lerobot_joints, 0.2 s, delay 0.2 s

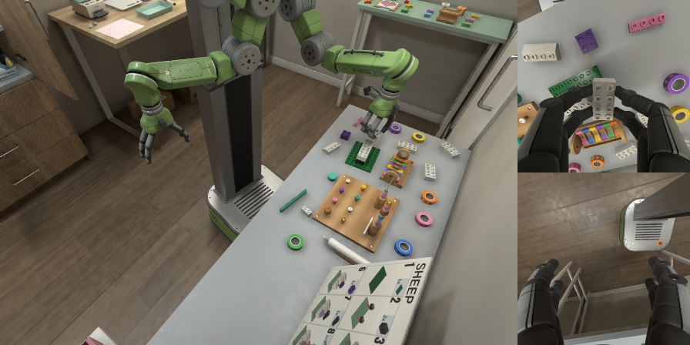R joints 98 -68 76 93 135 126 -53, 50 -406 102, 0 0 -100, 0 100 0, 126, tips 18 -74 147, 18 74 147, -18 74 147, -18 -74 147. L joints 0 -14 47 75 54 -139 -45, 464 194 83, 0 0 -100, 16 99 0, 25, tips 18 20 145, 18 -20 146, -18 -21 145, -18 20 146. Torso joints 830. Base. Camera 774 -641 786, -48 43 -76, 67 74 0
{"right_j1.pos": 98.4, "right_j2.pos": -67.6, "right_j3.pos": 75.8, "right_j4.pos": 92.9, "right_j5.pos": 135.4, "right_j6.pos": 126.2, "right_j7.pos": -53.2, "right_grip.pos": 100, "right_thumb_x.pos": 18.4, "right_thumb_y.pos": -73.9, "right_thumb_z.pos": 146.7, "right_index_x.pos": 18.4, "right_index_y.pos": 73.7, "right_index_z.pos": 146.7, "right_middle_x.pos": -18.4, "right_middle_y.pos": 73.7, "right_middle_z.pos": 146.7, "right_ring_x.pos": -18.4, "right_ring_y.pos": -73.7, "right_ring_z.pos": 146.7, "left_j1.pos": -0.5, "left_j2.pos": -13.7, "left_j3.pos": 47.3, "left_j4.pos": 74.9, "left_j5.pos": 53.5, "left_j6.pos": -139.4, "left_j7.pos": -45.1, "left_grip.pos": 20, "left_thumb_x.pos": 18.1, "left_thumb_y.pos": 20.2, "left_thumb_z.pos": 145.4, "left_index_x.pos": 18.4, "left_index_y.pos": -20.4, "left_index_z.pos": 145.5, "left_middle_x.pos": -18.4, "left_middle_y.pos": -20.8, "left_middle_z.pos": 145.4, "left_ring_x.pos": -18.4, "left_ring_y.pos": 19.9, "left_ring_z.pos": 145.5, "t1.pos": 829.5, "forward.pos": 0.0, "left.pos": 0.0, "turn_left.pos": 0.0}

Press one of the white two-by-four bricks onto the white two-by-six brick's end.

{"right_j1.pos": 98.4, "right_j2.pos": -67.6, "right_j3.pos": 75.8, "right_j4.pos": 93.1, "right_j5.pos": 135.2, "right_j6.pos": 126.5, "right_j7.pos": -53.4, "right_grip.pos": 100, "right_thumb_x.pos": 18.4, "right_thumb_y.pos": -73.8, "right_thumb_z.pos": 146.7, "right_index_x.pos": 18.4, "right_index_y.pos": 73.6, "right_index_z.pos": 146.7, "right_middle_x.pos": -18.4, "right_middle_y.pos": 73.6, "right_middle_z.pos": 146.7, "right_ring_x.pos": -18.4, "right_ring_y.pos": -73.6, "right_ring_z.pos": 146.7, "left_j1.pos": -3.9, "left_j2.pos": -12.9, "left_j3.pos": 49.2, "left_j4.pos": 70.7, "left_j5.pos": 51.3, "left_j6.pos": -136.4, "left_j7.pos": -19.3, "left_grip.pos": 8, "left_thumb_x.pos": 18.2, "left_thumb_y.pos": -11.0, "left_thumb_z.pos": 129.1, "left_index_x.pos": 18.4, "left_index_y.pos": 23.2, "left_index_z.pos": 118.2, "left_middle_x.pos": -18.4, "left_middle_y.pos": 23.6, "left_middle_z.pos": 118.1, "left_ring_x.pos": -18.4, "left_ring_y.pos": -23.8, "left_ring_z.pos": 118.3, "t1.pos": 828.5, "forward.pos": 0.0, "left.pos": 0.0, "turn_left.pos": 0.0}
